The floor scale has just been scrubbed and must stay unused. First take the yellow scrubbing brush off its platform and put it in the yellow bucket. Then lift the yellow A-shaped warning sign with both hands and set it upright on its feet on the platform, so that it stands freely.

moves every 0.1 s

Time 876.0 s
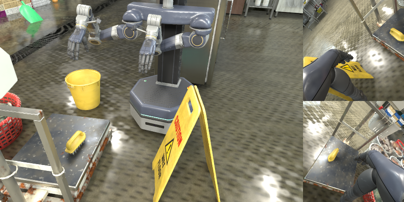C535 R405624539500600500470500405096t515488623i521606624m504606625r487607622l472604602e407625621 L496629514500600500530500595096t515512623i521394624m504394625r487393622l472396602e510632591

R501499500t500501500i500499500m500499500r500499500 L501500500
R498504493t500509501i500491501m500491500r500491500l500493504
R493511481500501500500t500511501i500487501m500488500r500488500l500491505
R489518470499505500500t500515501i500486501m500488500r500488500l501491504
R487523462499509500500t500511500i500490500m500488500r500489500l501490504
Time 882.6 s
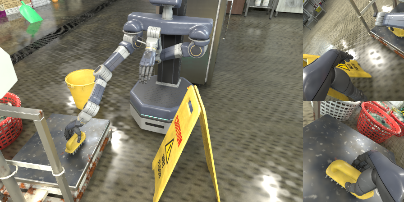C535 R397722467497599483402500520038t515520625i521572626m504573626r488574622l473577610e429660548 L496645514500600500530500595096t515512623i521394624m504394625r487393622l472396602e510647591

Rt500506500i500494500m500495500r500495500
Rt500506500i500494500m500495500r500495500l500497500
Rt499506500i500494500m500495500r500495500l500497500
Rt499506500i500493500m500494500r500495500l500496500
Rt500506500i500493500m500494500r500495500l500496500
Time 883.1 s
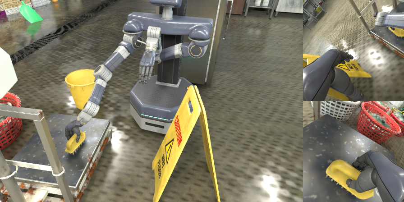C535 R397722466497599483402500520020t515529625i521563626m504565626r488567622l473572610e429660548 L496645514500600500530500595096t515512623i521394624m504394625r487393622l472396602e510647591

Rt500506500i500493500m500494500r500495500l500496500
Rt500506500i500493500m500494500r500494500l500495500
Rt500501499i500493499m500494499r500494500l500495500
Ri500498499m500494500r500494500l500494500
Rm500495500r500494500l500494500
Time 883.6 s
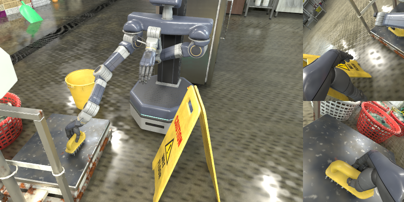C535 R397722467497599483402500520009t515532625i521556626m504555625r488557622l472564610e429660548 L496645514500600500530500595096t515512623i521394624m504394625r487393622l472396602e510647591

Rm500495500r500494500l500494500
Rt501508498i500494498m500499499r500493500l500489500
Rt502519494i499488496m500498498
Rt503528488i499483493m500496496
R499489502i498483493l501497499
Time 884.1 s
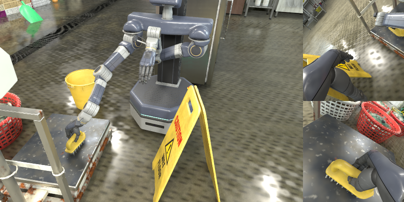C535 R397722467497599483402500519000t516539622i522555625m504550622r488549622l472554610e429660548 L496645513500600500530500595096t515512623i521394624m504394625r487393622l472396602e510647591

R496476505t502524490l502496498e488493507
R488465513t501521491i498482492
R480461522t502519492m500499500l501498499
R474464529500501500500l499500500
R472468533500501499500
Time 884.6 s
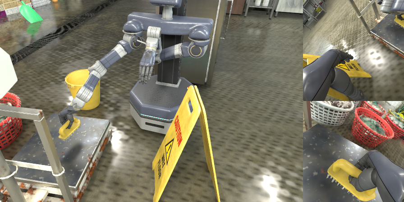C535 R387704477497598483402500520000t515540622i516556625m504548622r488549622l472552609e419657557 L496645514500600500530500595096t515512623i521394624m504394625r487393622l472396602e510647591

R471473536500502498500e480495532
R470476538
R470479540500502499500
R471481541499502499500t502519492i503480492l499499500
R472483542499502499500
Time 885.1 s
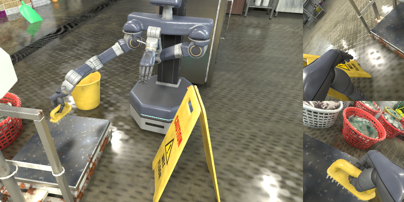C535 R370693498499598482403503524000t515539622i520556625m504548622r488549622l471553609e410656576 L496645514500600500530500595096t515512623i521394624m504394625r487393622l472396602e510647591

R473484544500502498500e492498535
R474486545e494497535
R474487546500501499500t500521492i497484493l497497499e497498535
R476488547499502499500e499499534
R477489548500502499500
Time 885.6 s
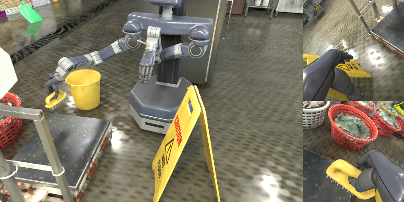C535 R356686523501598481404506527000t515538622i520554625m504548622r488549622l472552609e408656595 L496645514500600500530500595096t515512623i521394624m504394625r487393622l472396602e510647591

R479490548500502499500
R480492549i499483492l499499500 L501499500
R482493551500501499500e507500533
R485494551500502498500e508499532
R487495551i503481492e510501530
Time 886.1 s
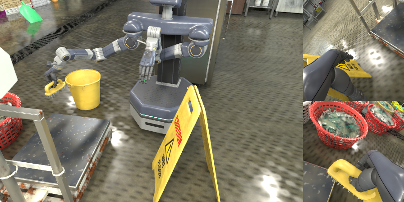C535 R345683550503598481405509529000t513539622i517554624m504548622r488549622l470552609e411656612 L496645513500600500530500595096t515512623i521394624m504394625r487393622l472396602e510647591

R489496552499501499500e513503529
R491497553499502499500e515503529
R493498554i499484493l499498499
R497499553500501499500e518512519
R499500554500501499500e520521509
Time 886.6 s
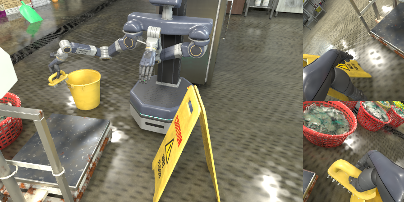C535 R341682579504598480406511531000t513538622i516554624m504548622r488549622l470552609e419659627 L496645513500600500530500595096t515512623i521394624m504394625r487393622l472396602e510647591

R502501553500502499500i503481492e521525501
R505502553500502499500e520524497
R509503553500501499500e519523496
R511505552t501521492i500484493e518521494
R514505551e517519492
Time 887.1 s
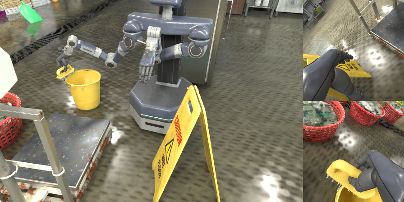C535 R343684605505598479406512533000t514538622i521553624m504548622r488549622l471553609e430672626 L496645513500600500530500595096t515512623i521394624m504394625r487393622l472396602e510647591

R517506551500501499500e515517491
R520507550e513516490
R522507547i499485494l498497500e511514488
R521506541e509511489
R519505533e506507492
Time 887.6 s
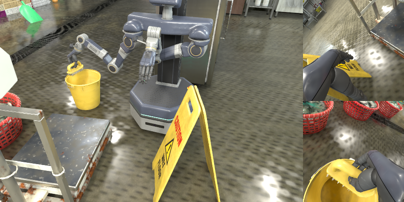C535 R354689633506597478407513534000t515537623i524553624m504548622r488549622l471553610e436680621 L496644514500600500530500595096t515512623i521394624m504394625r487393622l472396602e510647591

R512503519i497486495l498498499e504504496
R505501506e501502499
hold
R500498500i496484493l499497499
hold
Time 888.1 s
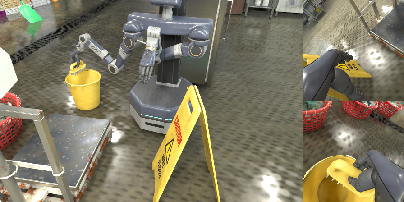C535 R356690636506598479407513534000t514538623i521554625m504548622r488549622l471553609e437681620 L496644514500600500530500595096t515512623i521394624m504394625r487393622l472396602e510647591

hold
R500514500t503521492i500482492l501497499e503505490
R500530501499500500500e505510480
R501542500498500499500e506512474
R501547501498500499500e505511474
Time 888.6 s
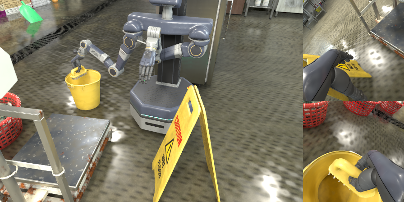C535 R356704637507597477407515534000t514538622i517553624m504548622r488549622l471550609e439685613 L496644514500600500530500595096t515512623i521394624m504394625r487393622l472396602e510647591

R501549501e505509475
R501549501499500500500e506507480
R501549500t502520492i503483492l499500500
R501549500
R501548500
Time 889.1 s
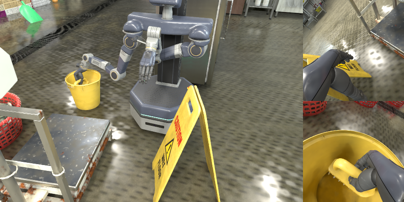C535 R357732637508597475407516533000t514538622i518551623m504548622r488549622l471551609e443689604 L496645513500600500530500595096t515512623i521394624m504394625r487393622l472396602e510647591

R501548500i501486494
R501548500
R500547501
R500542501t501518493i502486494l499498500
R500536500i502485494
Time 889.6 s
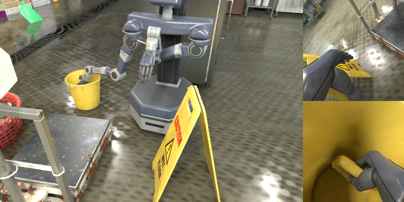C535 R357757637508597475407516533000t514540622i522548623m504549622r488549622l470551609e444689604 L496644514500600500530500595096t515512623i521394624m504394625r487393622l472396602e510647591

R500525500i500487495m501498500r500499500l500498499
R500515500t501518493i497496499l500497499
R500506500i498493497
Ri500488495m500497499r500499500
Rl500497499
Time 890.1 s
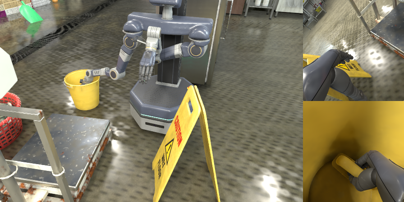C535 R357763637507597475407516533000t513541622i523548624m505549623r488548622l471550609e442688605 L496644513500600500530500595096t515512623i521394624m504394625r487393622l472396602e510647591

Ri498489495
R500499500t501514495i497493497m500498499l500498500
Rt500505499i498498499m500499500l499500500
Rt500499500i500501500m500501500r500501500l499501500
Rt500498500i501502500m500503500r500503500l501501499
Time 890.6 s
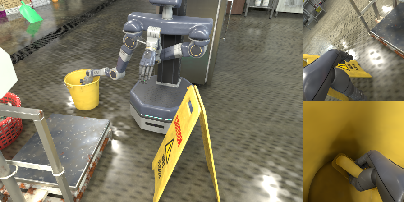C535 R357764637507597476407516533000t514538623i523550624m505549623r488548622l471550609e442688605 L496644513500600500530500595096t515512623i521394624m504394625r487393622l472396602e510647591

Rt500498500i501503500m500504500r500504500l500502500
Rt500497499i501504500m500505500r500505500l500502500
Rt500485501i501516501m500511501r500517500l499520500
Rt501473501i500529501m500522502r500527501l499524501
Rt502472501i497531499r500523500l499524501
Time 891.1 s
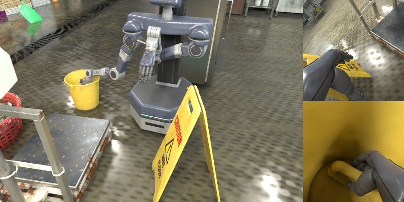C535 R357763637507597476407515533035t514519624i524572625m504566625r488570623l471571610e442688605 L496644513500600500530500595096t515512623i521394624m504394625r487393622l472396602e510647591

Rt501487500i497518499m500514501r500512500l502515500
Rt500499500i498504500m500510500r500507499l502509499
Ri499497501
hold
hold
hold
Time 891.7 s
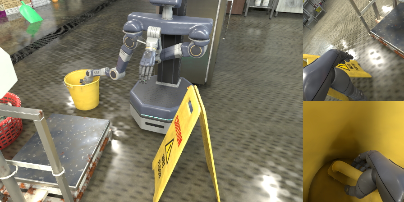C535 R357763637507597476407515533052t514513624i521581625m504580625r488581622l473583609e442688605 L496645513500600500530500595096t515512623i521394624m504394625r487393622l472396602e510647591

R500498500 L501498500
R500494500e500495502 L501494500e500495500
R500488500e500488502 L501489500e501489501
R500482500e499482501 L501484501e501484501
R500478500e500480500 L500479501e500480500
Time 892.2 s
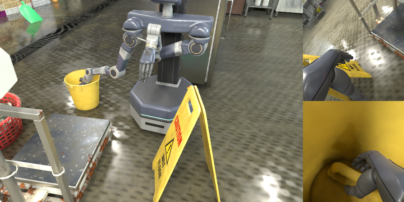C535 R357759637507597476407515533052t514513624i521581625m504580625r488581622l473583609e442683606 L496640514500600500530500595096t515512623i521394624m504394625r487393622l472396602e510643591

R501474500e501480499 L500474500e498476499
R501473500e501480499 L501473500e498475499
R500476500e500479500 L501477500e499478500
R500479500e499479501 L501479500e500480500
R500479500e499479501 L501479500e500480500
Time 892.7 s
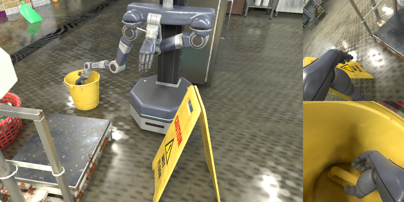C535 R357747637507597476407515534052t514513624i521581625m504580625r488581622l473583609e443672605 L496628513500600500530500595096t515512623i521394624m504394625r487393622l472396602e509630591

R500478500e499479500 L501479500e500480500
R500479500e499479501 L501480500e501481501
R500479500e499479501 L500480501e501480501
R501479500e499479500 L500480501e501480501
R501479500e499479500 L501479500e500480500
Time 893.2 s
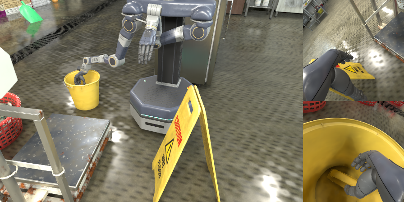C535 R357734637507597476407515534052t514513624i521581625m504580625r488581622l473583609e443661605 L496616514500600500530500595096t515512623i521394624m504394625r487393622l472396602e510619591

R501480500e499479501 L501480500e500480500
R500479500e499479501 L501479500e500480500
R500478500e499479501 L501479500e500480501
R500478500e499479501 L501479500e500479501
R501479500e499479501 L501480501e501480501
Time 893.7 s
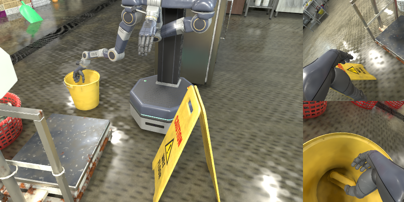C535 R357723637507597476407515533052t514513624i521581625m504580625r488581622l473583609e443650605 L496604513500600500530500595096t515512623i521394624m504394625r487393622l472396602e509607591

R501481500e498478501 L501481501e501481501
R500484500e497477502 L501485500e503484501
R500489500e497484502 L501490500e502490501
hold
hold
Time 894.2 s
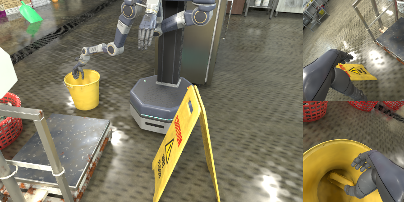C535 R357717637507597476407515533052t514513624i521581625m504580625r488581622l473583609e442641606 L496598514500600500530500595096t515512623i521394624m504394625r487393622l472396602e510600591

hold
hold
hold
R500489487t501496500i500504500m500504500r500504500l500504500 L498499494499495502500t500496501i500504501m500504500r500504500l500503502
R500479474500499500500t501488500i500512500m500513500r500512500l500509499 L495500488497490503500m500505500r500505500
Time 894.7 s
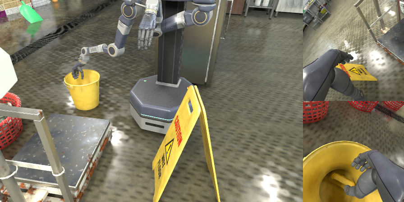C535 R357714633507597475407515533056t515512624i521583625m504582625r487583622l472585609e444642604 L495598512499600499525501597096t515510624i521397625m504396625r488395622l472397603e510601591

R501473464501497500500t500483500i500514500m500518500r500517500l500513497 L494501485497489503500i500505501m500505500r500505500l500503502
R502470458501495501500i500512500 L494500486497488504500t500496500i500503500m500501500r500504500l500503502
R505469455502492501500t500492500i500507500 L495500486496488504500t500491502i500505501m500501500r500503500
R507470455502490501500 L496501487496488504500t500497500i500501500m500503500
R509471455502489502500r500501500 L497502488496488504500t500493501i500503501
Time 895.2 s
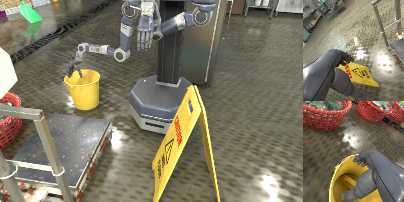C535 R360698610508598481403512521088t515495624i521598625m504598625r487598622l473597606e455646596 L491598504493599491502509600086t515502625i521402626m504400625r488401622l472401605e510604587

R511471454502487503500 L498502488496488504500t500502499i500499499
R513472454503485503500 L499502488495488504500
R514473455503483503500 L500502489495488504500e502506498
R515475457503483503500 L500503490495489505500
R516476458503482504500 L501503490495489505500t500501500
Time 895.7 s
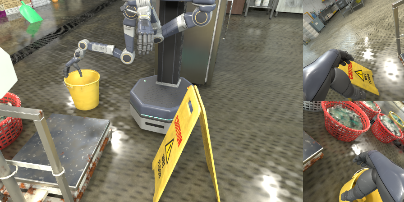C535 R367684586506599489400505493088t515495624i521598625m504598625r487599622l473597606e465649593 L491600497488597481479517596087t515504624i521402625m504402625r488401622l472401605e511608585

R517477459503482504500 L502503490495488505500
R518478460503482504500 L503504491495489505500
R519478460503482504500 L504504492495489505500
R520478459502482504500 L505504492495489505500
R521479459502483505500 L506505492494489505500
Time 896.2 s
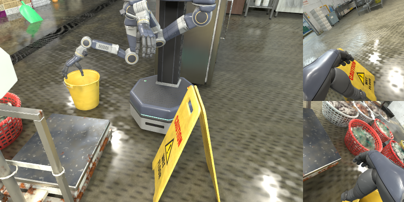C535 R378672564500600496409499460088t515495624i521598625m504598625r487599622l473597606e470649593 L492602491485594468458523588088t515505624i521401625m504402625r488401622l472401605e514614582

R522479459502483505500 L507505493494489505500
R523479460501482505500 L508505493494490505500
R524480460501482505500 L508506494494490505500
R526480459501482505500 L510507494494490505500
R526480459501482505500 L511507494494490506500e509510500
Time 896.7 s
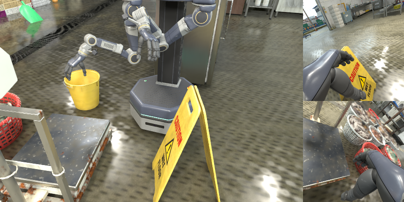C535 R391661542491600498428492432088t515495624i521598625m504598625r487599622l473597606e473649594 L497606487484588455439528574088t515505624i521401625m504402625r488401622l472401605e518621581

R527480460501483505500 L512507494493490506500
R528481461501483505500 L512507496493490505500
R529482461500482505500 L514508496493490505500
R529482461500482505500 L515509496493490506500
R530482461500482505500 L516509496493491506500
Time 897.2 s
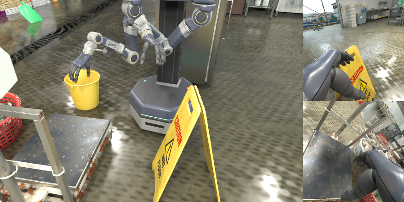C535 R405652522483598495452488413088t515495624i521598625m504598625r487599622l473597606e469649593 L503610484485580442425529559088t515505624i521401625m504402625r488401622l472401605e525628580

R531482462500482506500 L517509496493491506500
R532483463499482506500e483498494 L518509496493491506500
R532483463498483505500 L519510496492491506500
R532484464498483505500 L521511496492491507500
R534484463499482505500 L522511497493491507500
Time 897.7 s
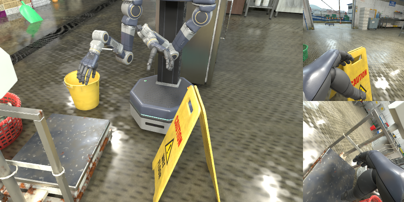C535 R424643499475596486488483402088t515495624i521598625m504598625r487599622l473597606e459647588 L514616481488567427412527539088t515505624i521401625m504402625r488401622l472401605e534636578

R534485465498482505500 L523512497493491506500e519511499
R534485466498482505500 L523512497492492506500e521512499
R534486466498482505500 L525512497492492507500
R535486466497482505500 L526512496492492507500e527514490
R536486468497483505500 L527513496492492507500e531514486
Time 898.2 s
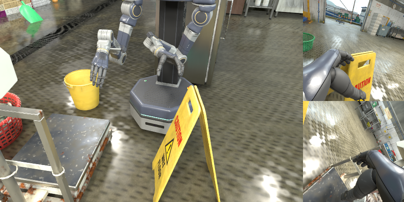C535 R443635480473593474523480405088t515495624i521598625m504598625r487599622l473597606e450643577 L527622479493554416404520521088t515505624i521401625m504402625r488401622l472401605e547643576

R536487469497483505500 L528514496493492507500e532512487
R536488470496482504500 L529514495493492508500e530510490
R536488470496482504500 L529514495493492508500e532509488
R536488471496482504500 L529514494493493508500e534507486
R536488472496482504500 L530514493493493508500
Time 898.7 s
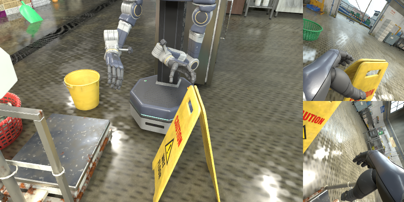C535 R463629463476588460555478420088t515495624i521598625m504599625r487599622l473597606e445636564 L543629475498541409400507506088t515505624i521401625m504402625r488401622l472401605e566648569

R536490474496482504500 L529514494493493507500
R537490475496482504500 L525512495494494506500
R537491476495483503500 L515506497497496504500
R536491477495483503500 L505501499
R536491478495482503500
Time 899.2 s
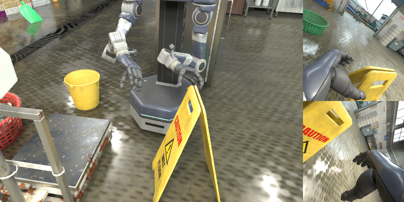C535 R482624451485584448578478441088t515495624i521598625m504599625r487599622l473597606e445628551 L552633473502534406400500498088t515505624i521401625m504402625r488401622l472401605e577649566

R536492479495482503500
R537493480495482502500
R538493481495482502500
R541493481494483502500
R545493481494483502500
